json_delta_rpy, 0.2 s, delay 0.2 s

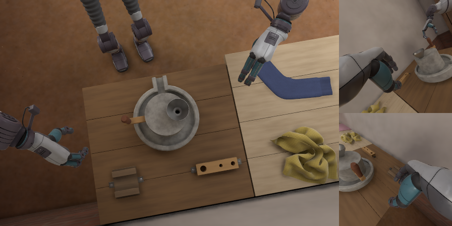R 628 -297 962, -18 33 -93, 98 18 -12, 62, tips 21 16 153, 30 99 154, 6 99 154. L 638 337 998, 38 -43 -82, -51 64 -58, 39, tips 22 -28 153, 30 -87 155, 6 -87 154. Camera 784 -5 1881, -13 5 -99, 38 93 0

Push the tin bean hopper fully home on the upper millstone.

{"done": true}
